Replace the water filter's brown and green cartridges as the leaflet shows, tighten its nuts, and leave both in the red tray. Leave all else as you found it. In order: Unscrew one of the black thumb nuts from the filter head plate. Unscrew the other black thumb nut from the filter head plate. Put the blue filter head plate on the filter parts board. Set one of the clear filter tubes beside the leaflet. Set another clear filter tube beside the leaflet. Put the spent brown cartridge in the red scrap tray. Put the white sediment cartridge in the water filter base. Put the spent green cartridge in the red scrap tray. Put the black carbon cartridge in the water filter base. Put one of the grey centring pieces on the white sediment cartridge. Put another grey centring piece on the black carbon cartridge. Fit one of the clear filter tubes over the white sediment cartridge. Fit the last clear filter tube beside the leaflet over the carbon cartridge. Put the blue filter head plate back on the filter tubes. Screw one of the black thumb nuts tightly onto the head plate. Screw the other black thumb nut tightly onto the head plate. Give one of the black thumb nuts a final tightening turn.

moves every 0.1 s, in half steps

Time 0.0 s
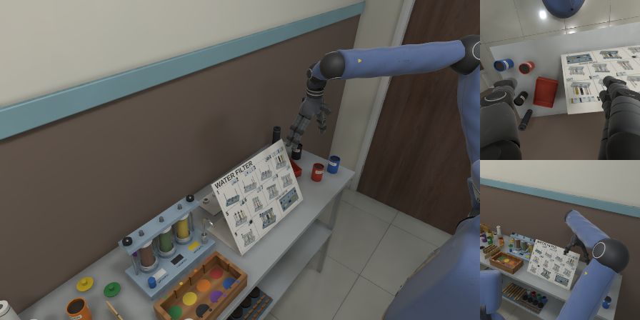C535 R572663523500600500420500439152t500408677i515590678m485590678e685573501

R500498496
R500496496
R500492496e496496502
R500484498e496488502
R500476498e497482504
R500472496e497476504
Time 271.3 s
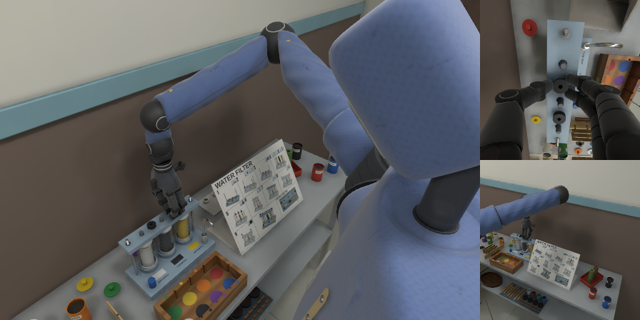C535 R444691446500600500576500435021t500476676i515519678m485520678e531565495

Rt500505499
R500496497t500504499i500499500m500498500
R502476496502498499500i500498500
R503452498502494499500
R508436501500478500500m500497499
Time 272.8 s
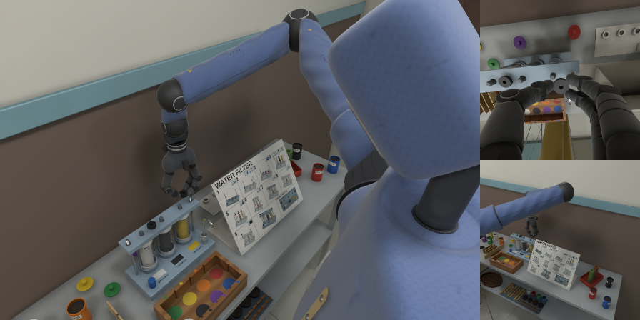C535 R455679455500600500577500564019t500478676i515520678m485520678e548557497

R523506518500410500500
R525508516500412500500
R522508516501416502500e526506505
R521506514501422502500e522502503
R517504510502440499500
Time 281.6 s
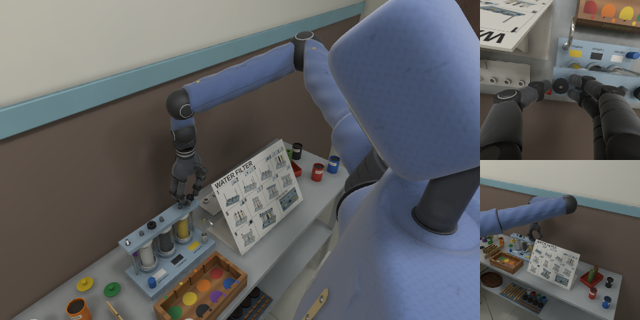C535 R459690462500600500447500415030t500473677i515525678m485526678e554573502

R499496498500406500500
R500496497501406502500
R500498497501406502500e499496498
R499498498500408500500
R498496497500406500500
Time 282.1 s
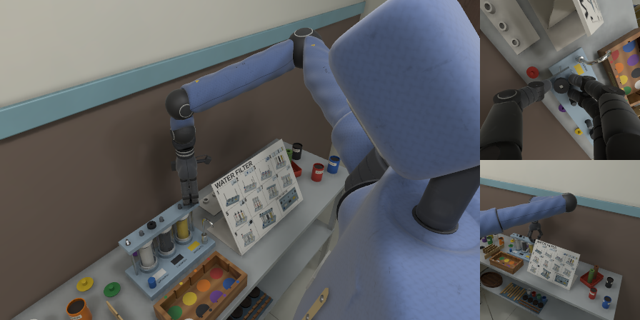C535 R459690463500600500524500403030t500473677i515525678m485526678e553570501

R499498496500406500500e496492498
R499496496501406502500
R499496496501406502500
R501498494500406500500e499492498
R501498494500406500500
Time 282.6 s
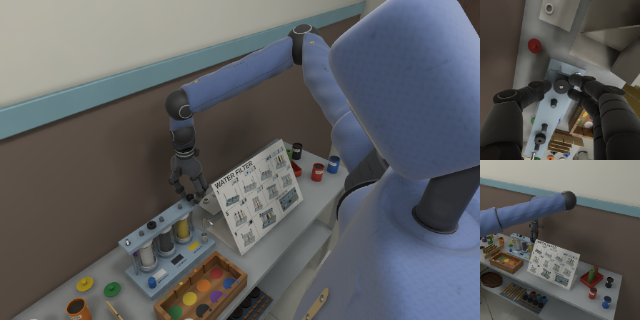C535 R458690462500600499594500466030t500473677i515525678m485526678e552568500

R501496494500406500500
R501496494502406499500e497494500
R501496494501408502500e498488497
R501496494500406500500
R502496496500406500500
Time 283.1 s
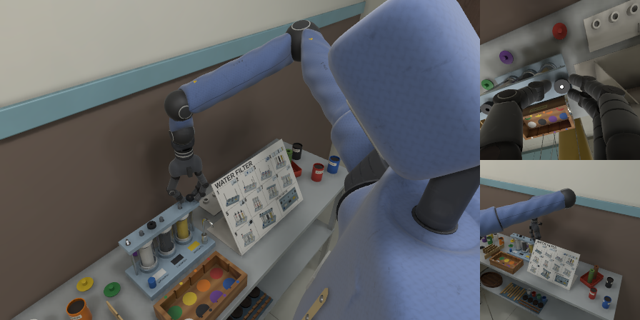C535 R458690462500600500585500552030t500473677i515525678m485526678e551565500

R502496496500406500500t500502500i500499500m500499500e502492499
R505496496500406500500t500505500i500496500m500496500
R504496495500406500500t500505500e502490499
R504498495500408500500t500505500i500496500m500496500
R502496496500408500500t500501500i500496500m500496500e498488497
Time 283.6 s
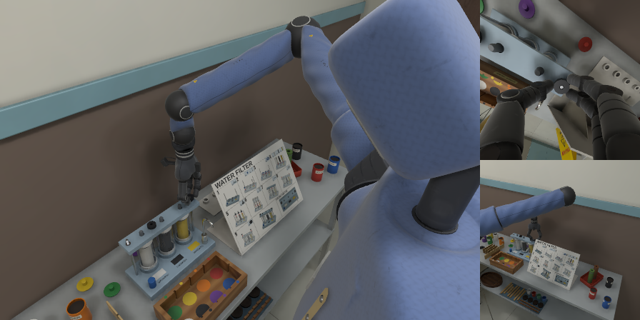C535 R459690461500600500513500599021t500478677i515522678m485522678e550562499

R503498498500408500500i500501500m500496500
R502496496500462500500t500504498i500498499m500499499
R500496497500538500500t500510496i500495498m500496498
R498498497500582500500t500514495i500491497m500492497e504514505
R498498497500594500500i500491497m500491497
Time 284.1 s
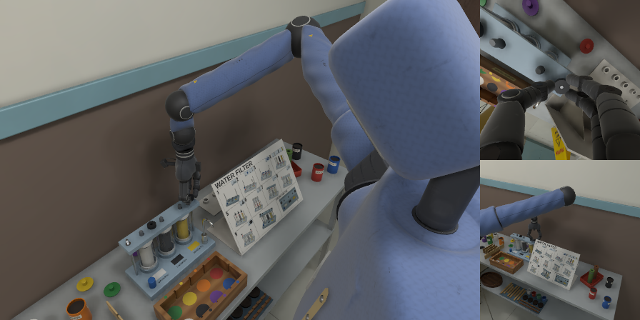C535 R459690461500600500524500597017t500480676i515520677m485520677e550561499

R499496498500594500500e502514503
R500496500500594500500m500491497
R500496500501594502500
R500496500501594502500e504510502
R502496499500594500500
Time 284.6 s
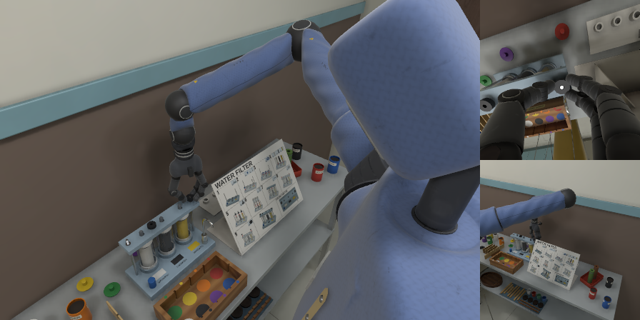C535 R458690462500600500591500542017t500480676i515520677m485520677e551564500

R500496497500594500500
R502496499500594500500
R502496499500594500500e505512504
R503496498500594500500
R503496498502594499500
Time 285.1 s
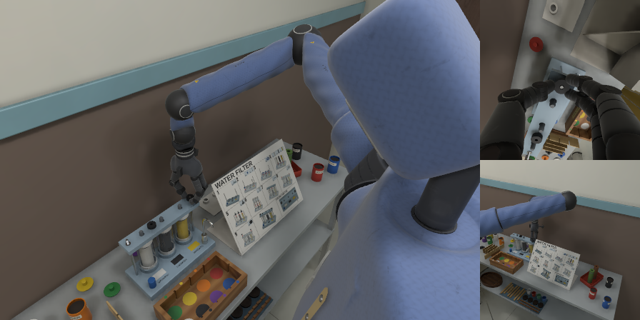C535 R459690462500600500590500456017t500480676i515519677m485520677e553568500

R503496498500592500500e501512502
R502496496500592500500
R502496496500594500500
R502496496500594500500e504510502
R502496496500594500500
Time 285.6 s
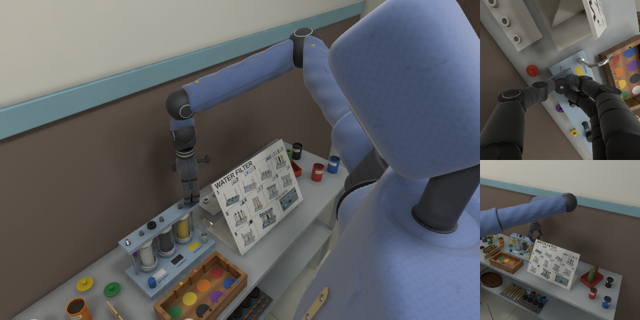C535 R459690463500600500522500403017t500480676i515519677m485520677e553570501

R502496496500594500500
R502496496500592500500e505512504
R501496494500592500500
R501496494500594500500e501510502
R501496494500594500500
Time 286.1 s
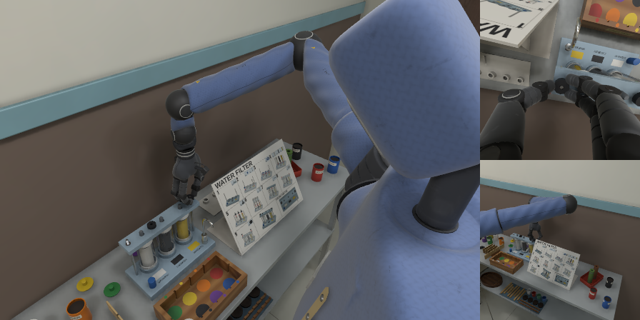C535 R460690463500600500438501421017t500480676i515519677m485519677e554573502

R501496494500594500500e504510502
R501496494498594501500
R500496493501594502500e504510502
R500496493501594502500
R498496494500592500500
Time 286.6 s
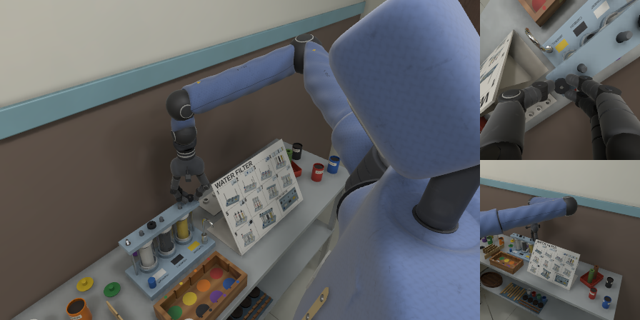C535 R460690462500600500400500498017t500480676i515519677m485519677e554575502

R499496496500594500500e504510502
R498496494500594500500
R498496494501594502500e504508502
R499496496501584502500t500508497i500495498m500495498
R499496496500552500500t500502500i500499500m500499500e500498500
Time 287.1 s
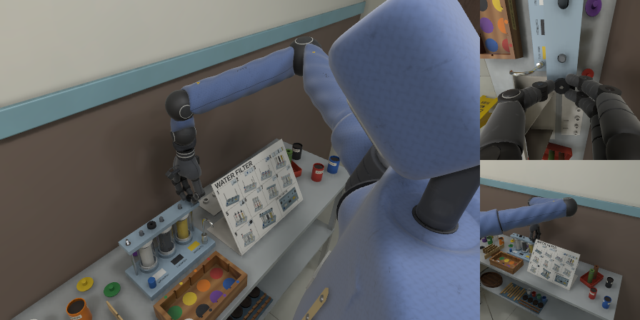C535 R460690462500600500427500569017t500480676i515519677m485520677e554577502

R498496497500524500500t500499500i500501500m500501500
Rt500497500i500502500m500502500e504494499
R500498497t500497500i500504500m500503500
Rm500503500
Rt500498500i500502500
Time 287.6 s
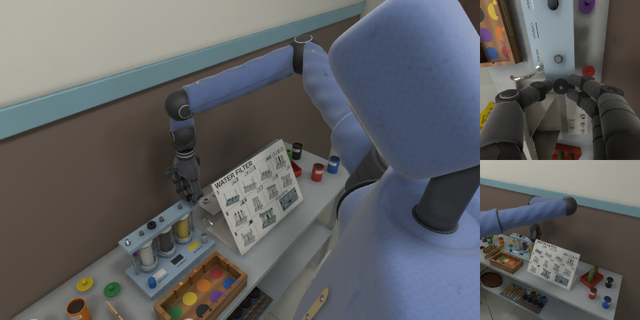C535 R459690462500600500435500576024t500476677i515523677m485523678e554576502

R503496498500488500500t500498500i500501500
R503496498500452500500i500501500m500501500e506496501
R502496499500420500500t500498500
R502496499500408500500i500501501e502492499
R502496499500406500500m500501501
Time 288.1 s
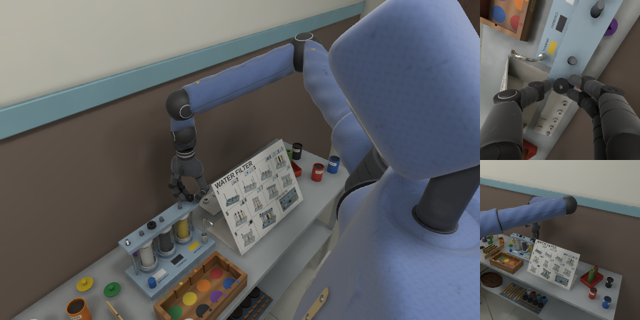C535 R460690462500600500403500526029t500473677i515525678m485524678e554574502

R502496499500406500500
R502498499500406500500i500501500m500501500e502492499
R500498500500406500500
R499496498500406500500
R500496497500406500500e503496500
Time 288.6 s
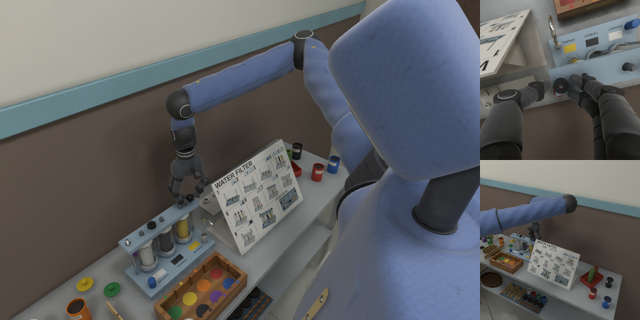C535 R459690462500600500419500441030t500473677i515526678m485525678e554572501

R500496497500406500500
R499496498500406500500e499490498
R499498498500406500500
R499496498500406500500
R500496497500406500500e499492498
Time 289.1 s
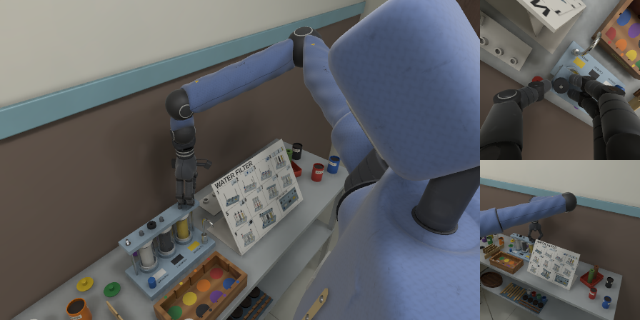C535 R459690463500600499496499400030t500473677i515526678m485526678e553570501

R500498497501406502500
R499498496501406502500
R498496497500406500500e496492498
R498496497500406500500
R499496496500404500500e496490498
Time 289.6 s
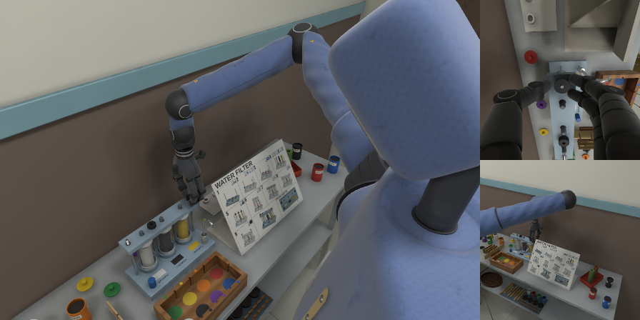C535 R458690463500600499576500435030t500473677i515526678m485526678e552567500

R501498494500406500500
R501496494501406502500e498492497
R501498494501406502500
R501496494500406500500e499492498
R502496496500406500500
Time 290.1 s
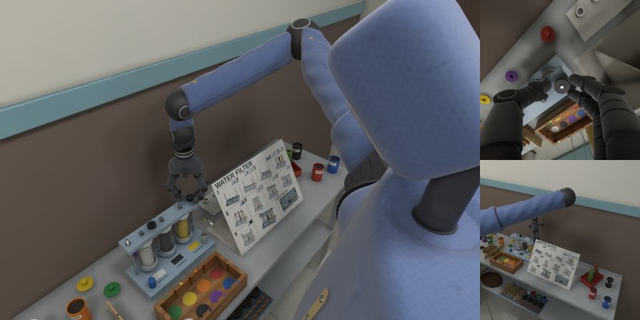C535 R458690462500600500598500518030t500473677i515526678m485526678e551563499

R502496496500406500500e499492498
R504496495500406500500
R501496494500406500500t500502500i500498500m500499500e498488497
R502498496500406500500t500505500i500495500m500496500
R504496495500406500500t500505500i500495500e498490497
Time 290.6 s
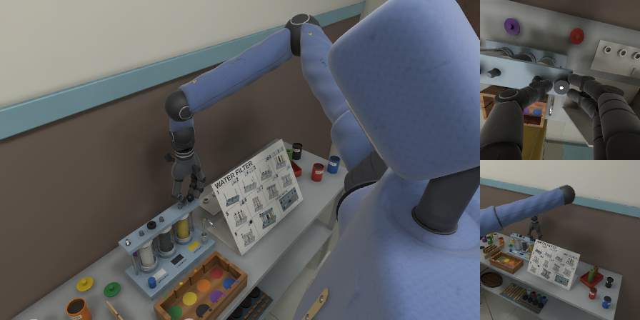C535 R459690462500600500547500588025t500476677i515523678m485524678e550560498

R505496496500406500500t500505500i500494500m500496500
R502496496500406500500t500501500i500494500m500495500
R502498496500408500500i500500499e502490499
R503498498500462500500t500503499i500498499m500499500
R500498497500538500500t500509497i500495498m500497499
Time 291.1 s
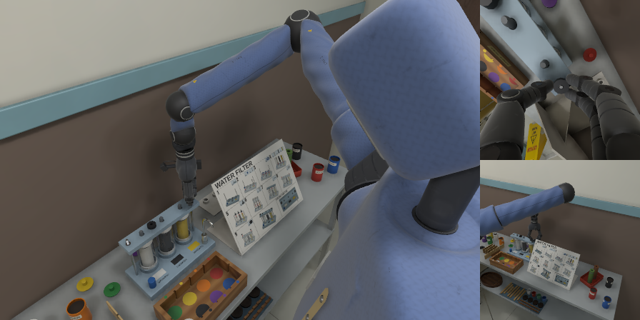C535 R459690462500600500491500600019t500478677i515520678m485520678e549557497

R498498497500582500500t500514495i500490497m500494497e505518506
R499496498500594500500t500514494i500489496m500491496
R499496498501594502500t500514495m500490497e506516505
R499496498501594502500m500491497
R499496498500596500500i500490497e502514503
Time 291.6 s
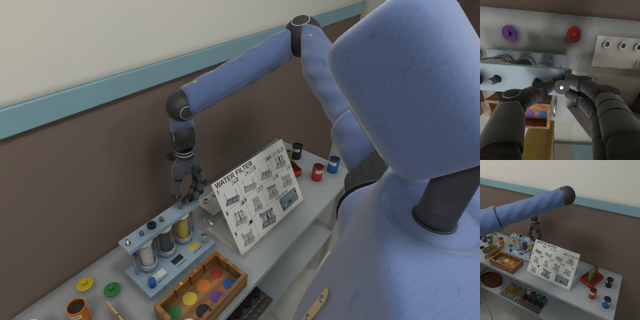C535 R459690462500600500564500577017t500480676i515518678m485520677e550561499

R499496498500598500500
R500496497500598500500e502514503
R502496499500598500500
R502496499500598500500
R502496499500598500500e505514504
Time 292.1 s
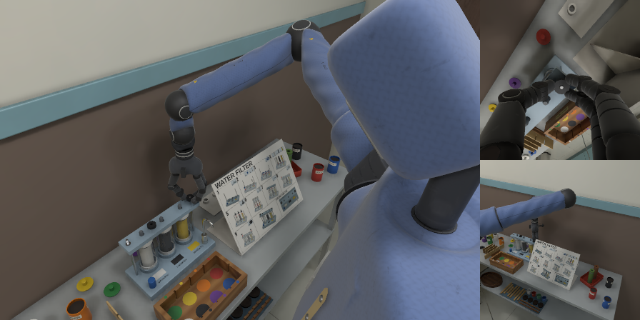C535 R458690462500600500599500486016t500480676i515519678m485520677e551564500

R502496499500596500500
R500496497500594500500
R503496498500594500500e505514504
R503496498502594499500
R502496496502594499500
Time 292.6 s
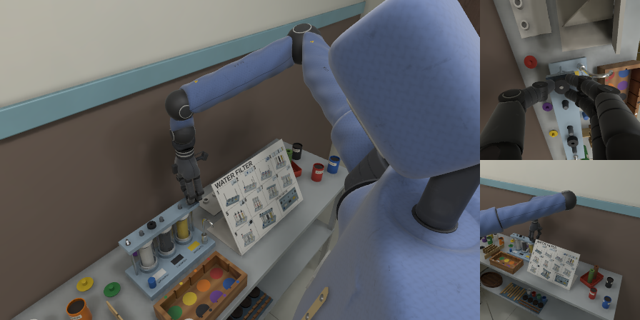C535 R459690463500600500551500414016t500480676i515519678m485520677e552567500

R502496496500594500500e508514504
R502496496501594502500
R502496496501594502500e504512502
R502496496500592500500
R502496496500594500500e504510502
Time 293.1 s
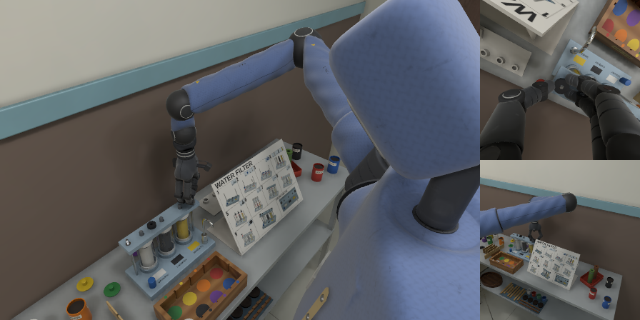C535 R459690463500600500473500404016t500480677i515519678m485519677e553570501

R501496494500594500500
R501496494500594500500
R501496494500594500500e505512504
R499496496500592500500
R499496496500592500500e504508502
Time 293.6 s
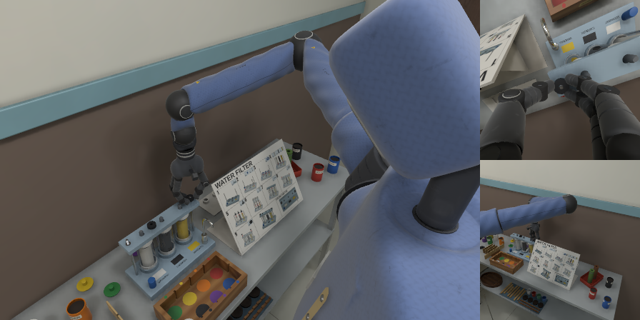C535 R460690462501600500405500468016t500480677i515518678m485519677e554573501

R499496496501594502500
R499496496501594502500
R499496496500594500500e501510502
R499496496500594500500
R499496496500594500500e504508502
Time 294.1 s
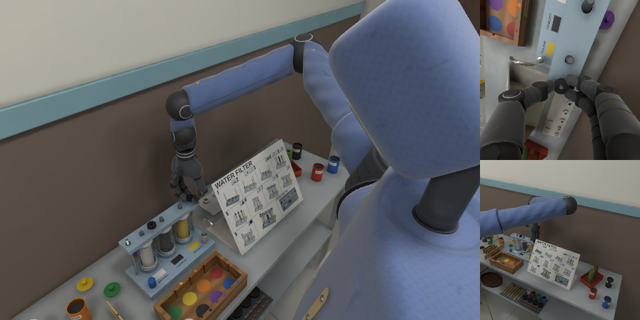C535 R460690462500600500416500554016t500480677i515518678m485519677e554575502

R499496496501576502500t500507498i500495499m500495499
R500496497501544502500t500499500i500499500m500499500
R500496497500518500500t500499500i500501500m500501500
Rt500498500i500503500m500503500
Rt500497500i500504500m500504500
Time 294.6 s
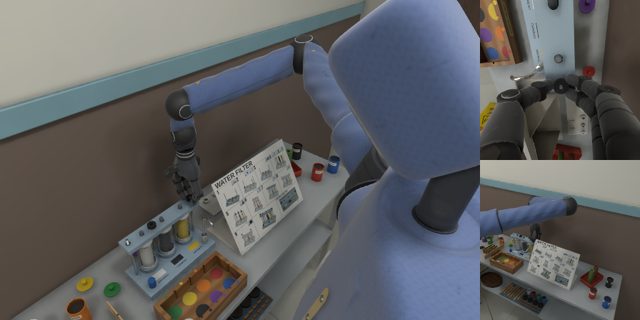C535 R459690462500600500435500576022t500477677i515520678m485522678e554576502

Rt500495500i500506500m500505500
hold
Rt500498499m500502500
R502498499500478500500
R502498499500440500500e503498500
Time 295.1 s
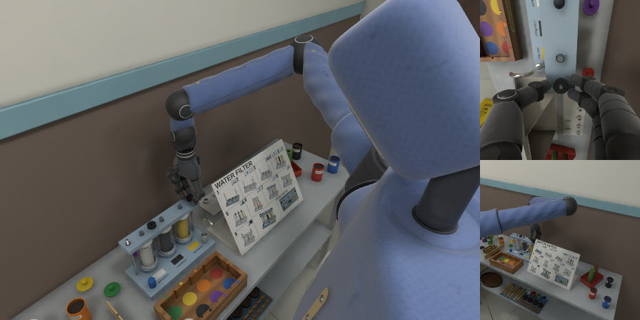C535 R460690462500600500426500567030t500473676i515525678m485526678e554576502

R503496498500416500500
R502496499500408500500e506492501
R502496499500406500500
R500496497500404500500e503494500
R500496497500406500500
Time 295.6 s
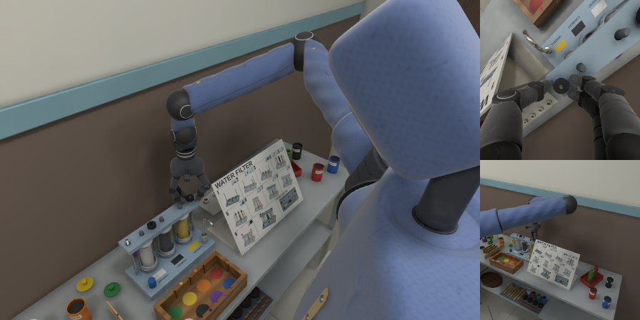C535 R460690462500600500401500485030t500473676i515526678m485526678e554573502

R500496500500406500500e503496500
R500498500500406500500
R500498500500406500500e499492498
R500496497501406502500
R498494497501406502500e499492498
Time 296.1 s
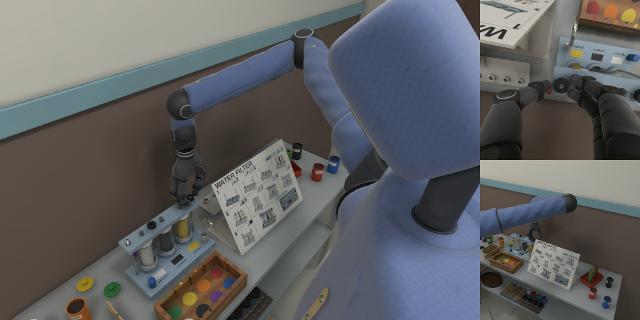C535 R459690463500600500450500414030t500473676i515526678m485526678e554571501

R500498497500406500500
R499498498500406500500e499492498
R500496497500406500500
R499494496500406500500
R499498496500406500500e496492498
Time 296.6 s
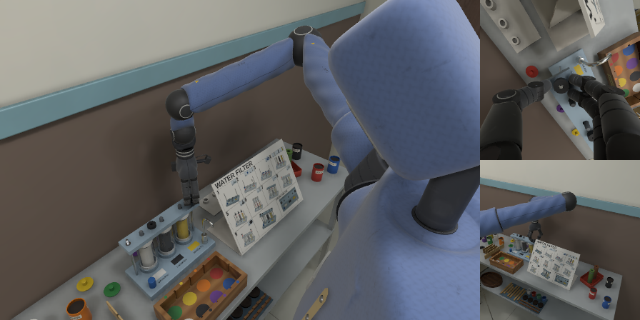C535 R459690463500600499536499407030t500473676i515526678m485526678e553569501

R498498497501406502500
R498496497501406502500
R502496496500406500500e495490496
R501496494500406500500
R498496494501404502500
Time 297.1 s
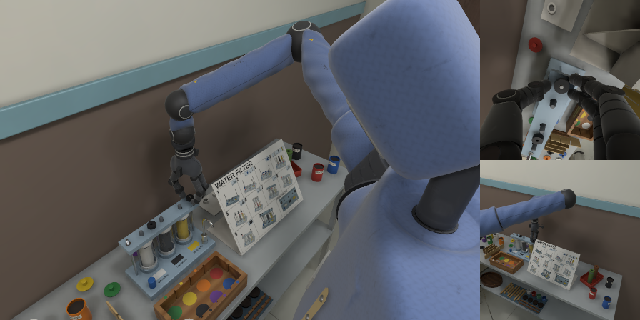C535 R458690462500600500595500470030t500473676i515526678m485526678e552565500

R501498494501406502500e498492497
R502496496500406500500
R502496496500406500500
R504498495500406500500e495492496
R504496495500406500500
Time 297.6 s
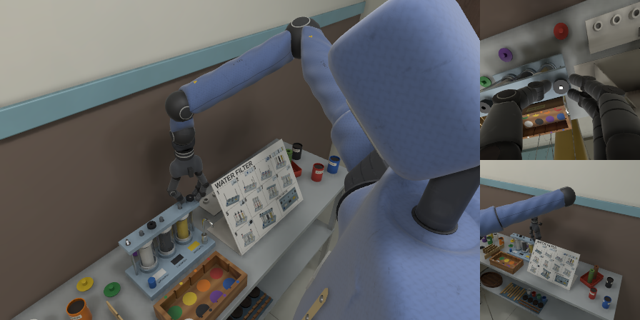C535 R459690462500600500583500556030t500473676i515526678m485526678e551562499

R501496494500406500500t500503500i500495500m500496500
R502498496500406500500t500504500i500494500m500495500e498488497
R502496496500406500500t500504500i500494500
R504496495500406500500t500504500i500494499m500495500
R502496496500406500500t500499500i500499499m500495500e499494498
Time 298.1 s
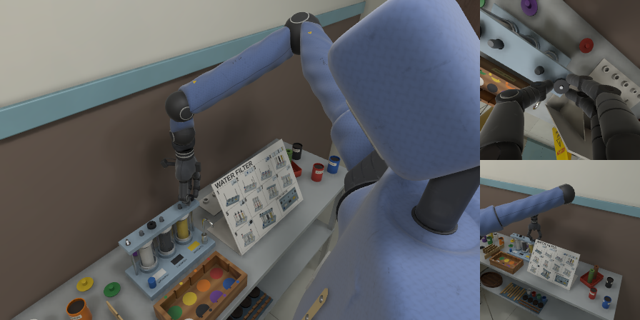C535 R459690462500600500508500600020t500477676i515520679m485520678e550559498

R503496498500418500500t500502499i500496498m500498499
R502496496500484500500t500507498i500493498m500496498e500500500
R499496496501556502500t500513496i500490497m500492497
R498496497501588502500t500512496i500489497m500491497e504518505
R499496498500594500500i500489496m500490496
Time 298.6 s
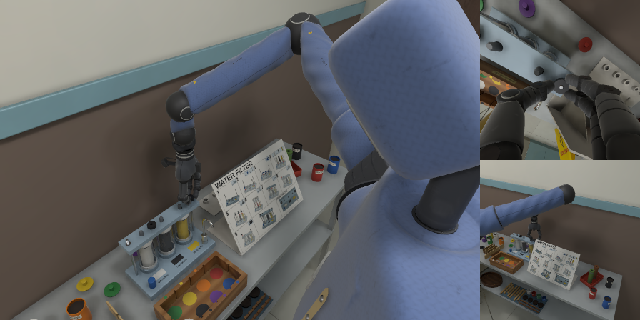C535 R459690462500600500521500598017t500479676i515518678m485519678e550559498

R499496498500596500500t500512496e504514505
R499496498500596500500
R499496498500596500500m500491497
R499496498500598500500e506518505
R499496498500598500500
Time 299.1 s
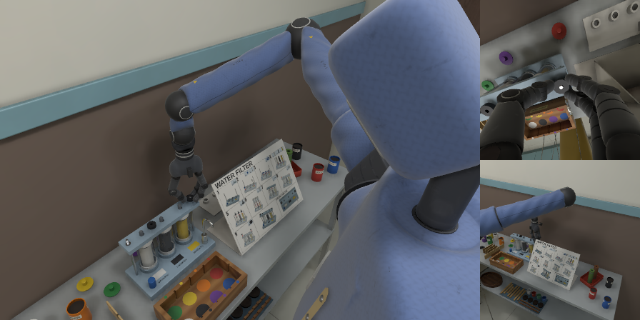C535 R459690462500600499594500535016t500479676i515518678m485518678e551563499

R499496498500598500500e505512504
R500496500500598500500
R502496499502596499500
R502496499502596499500e502512503
R502496499500594500500
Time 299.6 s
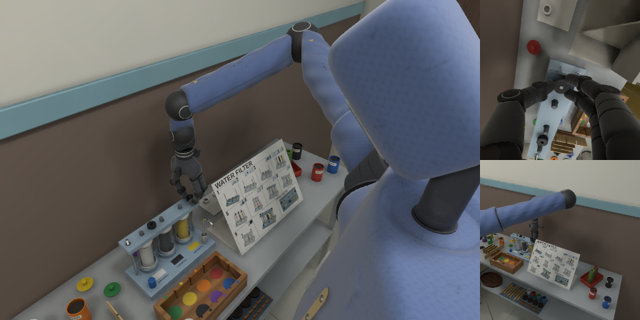C535 R459690462500600500585500447016t500480676i515519678m485519678e551566500

R502496499501594502500e508512504
R502496499500594500500
R503496498500594500500
R503496498500594500500e504512502
R503496498500594500500
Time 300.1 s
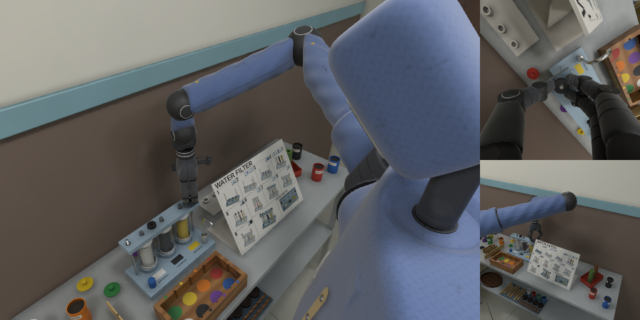C535 R459691463500600500520500402016t500480676i515519678m485519678e553569501

R502496496500592500500
R502496496500594500500e504512502
R502496496500594500500
R502496496500594500500e504510502
R502496496500594500500
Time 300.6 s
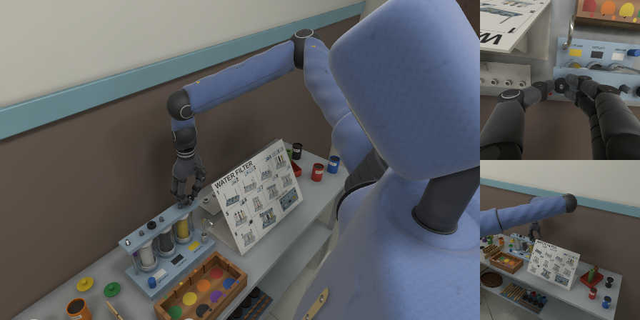C535 R460691463500600500430500428016t500479676i515518678m485518678e554571501

R502496496500594500500
R502496496500594500500e504510502
R502496496500594500500
R501496494500594500500
R501496494500592500500e501510502
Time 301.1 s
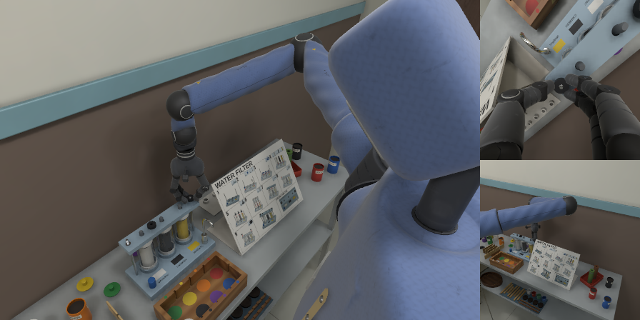C535 R460691462500600500400500509016t500479676i515518678m485518678e554574502

R501496494500592500500
R499496496500594500500e504508502
R499496496500592500500t500510496i500490497m500492497
R499496496500566500500t500504499i500496499m500497499
R500496497500534500500t500499500i500501500m500501500
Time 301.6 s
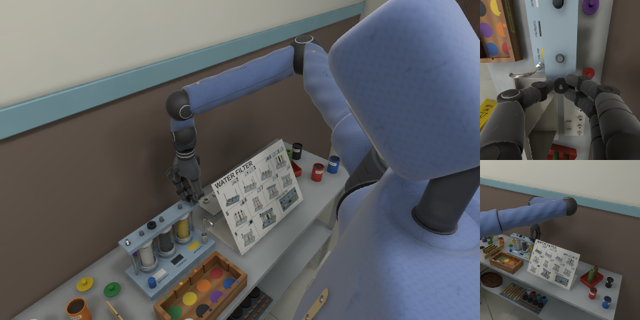C535 R460691462500600499433501574018t500478676i515519678m485519678e554576502

R502496496501512502500t500498500i500502500m500502500
Rt500498500i500503500m500503500
R500496497500500500500t500497500i500504500m500504500
Rt500497500i500504500m500504500
hold
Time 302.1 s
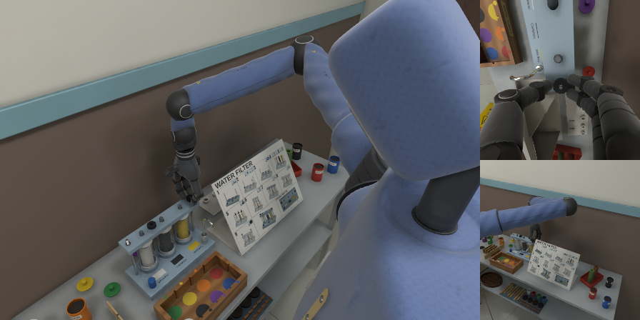C535 R459690462500600500435500576027t500474677i515523678m485524678e555576502

R502496496i500502500m500502500
R502478496502498499500e498478497
R499456496500492500500i500501500m500501500e500454493
R492438486500474500500e496450491
R487434480500454500500t500498500i500502500m500502500e491464492
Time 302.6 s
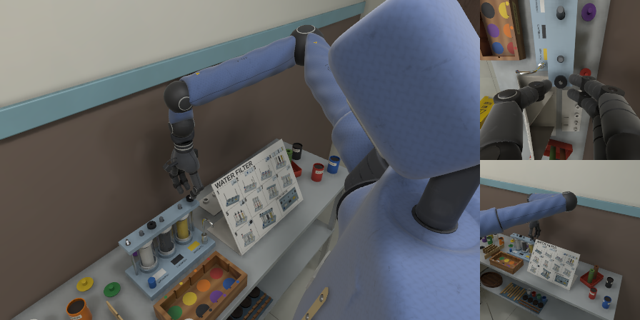C535 R459683461500600500428500570029t500474677i515525678m485525678e554568501

R480450473500432500500e477472490
R474472469500412500500m500501500e466476488
R471490464502402499500e459482488
R469498466500400500500e455488486
R470502463500398500500e459490488
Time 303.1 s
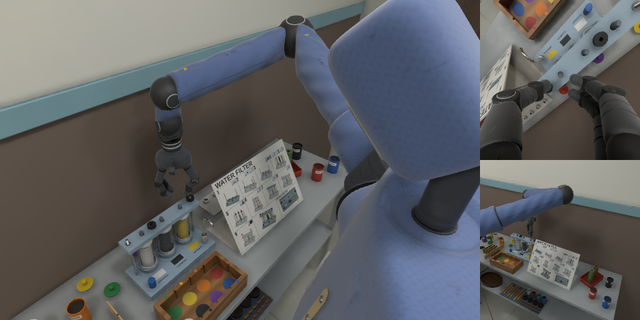C535 R451676452500600500401500486032t500472677i515527678m485527678e545561497

R471502462500398500500e459490488
R472504463500398500500e458492487
R471504464500398500500e459490486
R472504463500400500500e458490484
R472502463500400500500e461488484
